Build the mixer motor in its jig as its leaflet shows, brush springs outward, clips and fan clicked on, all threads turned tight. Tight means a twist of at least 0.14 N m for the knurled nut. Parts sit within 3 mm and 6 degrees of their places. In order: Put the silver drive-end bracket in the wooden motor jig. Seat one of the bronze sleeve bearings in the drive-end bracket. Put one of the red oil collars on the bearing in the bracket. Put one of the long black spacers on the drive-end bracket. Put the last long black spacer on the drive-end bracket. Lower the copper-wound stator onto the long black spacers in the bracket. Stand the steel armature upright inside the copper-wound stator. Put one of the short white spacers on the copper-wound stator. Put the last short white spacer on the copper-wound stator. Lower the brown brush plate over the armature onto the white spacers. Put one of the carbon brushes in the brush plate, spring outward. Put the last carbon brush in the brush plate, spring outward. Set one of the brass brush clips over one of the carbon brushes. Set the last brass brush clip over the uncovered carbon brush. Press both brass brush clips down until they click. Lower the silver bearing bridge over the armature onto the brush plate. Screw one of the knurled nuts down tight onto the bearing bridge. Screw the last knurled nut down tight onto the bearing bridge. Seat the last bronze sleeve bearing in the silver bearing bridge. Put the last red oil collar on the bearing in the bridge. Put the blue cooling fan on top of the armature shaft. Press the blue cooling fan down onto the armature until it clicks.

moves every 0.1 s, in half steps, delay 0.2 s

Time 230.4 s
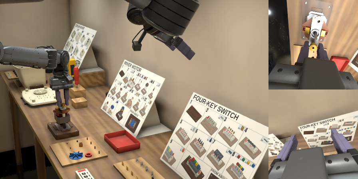C518 R538560546566565536541509409094e516516444 L417642639500600500581500558025e369563568

L500500500500398500475
L500500500500410502500
L500500500502428502500
L500500500502460502500
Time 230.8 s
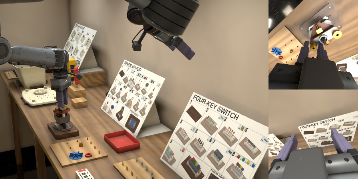C518 R538560546567565536541509409094e516516444 L418642639500600499518501598025e377563566

L500500500500488500500
hold
hold
hold
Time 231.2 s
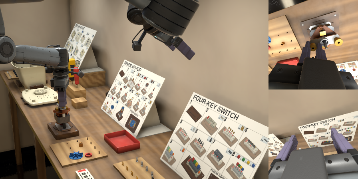C518 R538560546566565536541509409094e516516444 L417642640500600500500500600018e379562566

hold
L500500498500532500500
L500500498500564500500
L500500498500586500500
L500500498500598502500
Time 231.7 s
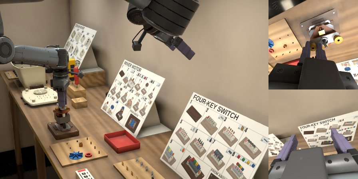C518 R538560546566565537541509409094e516516444 L417642640500600500524500597018e376563566

L500500498500604502500
L500500498500606500500
L500500498500606500500
L500500498500606500500
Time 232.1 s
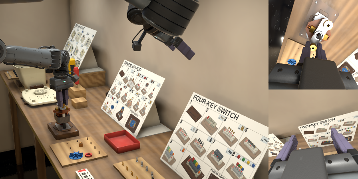C518 R538560546566565537541509409094e516516444 L417642640500600501585500553018e369563568

L500500498498606500500
L500500498500606502500
L500500498500606502500
L500500498500606500500
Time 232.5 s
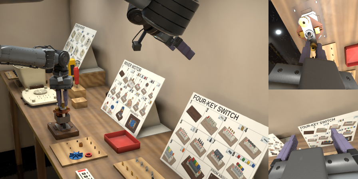C518 R538560546566565537541509409094e516516444 L418642640500600501594500466018e363563570

L500500498500604500500e481500531
L500500498500604502500
L500500498500604502500
L500500498500604500500
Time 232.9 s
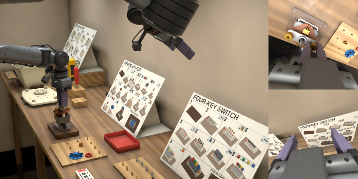C518 R538560546566565537541509409094e516516444 L418642640501600501550500413018e359563577

L500500498500604500500
L500500498500604502500
L500500498500604502500
L500500498500604500500
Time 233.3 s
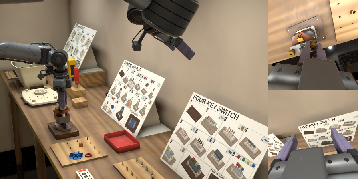C518 R538560546566565537541509409094e516516444 L418642640500600500472500404018e355562587

L500500498500602500500
L500500498500602500500
L500500498500602500500e485476559
L500500498500604500500
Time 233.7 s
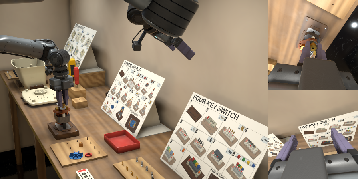C518 R538560546566565537541509409094e516516444 L418642640500600500411500454018e351557602

L500500498500604500500
L500500498500604500500e496472550
L500500498500604500500
L500500498500604500500
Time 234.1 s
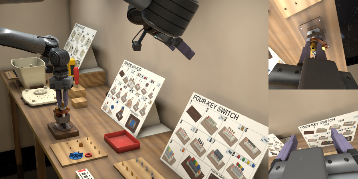C518 R538560546566565537541509409094e516516444 L417642640500600500405500532018e348551614

L500500498500604502500
L500500498500604502500e506478534
L500500498500604500500
L500500498500604500500
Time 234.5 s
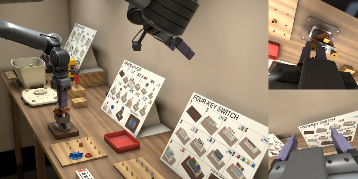C518 R538560546567565536541509409094e516516444 L417642640500600500457500590018e349545624

L500500498500604500500
L500500498500602500510e507480524
L500500498500590500507
L500500498500574500500
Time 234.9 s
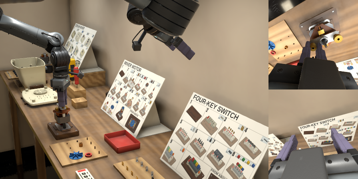C518 R538560546566565537541509409094e516515444 L417642640500600500534500594018e350540630

L500500498500542500500
L500500498500514502500
hold
hold
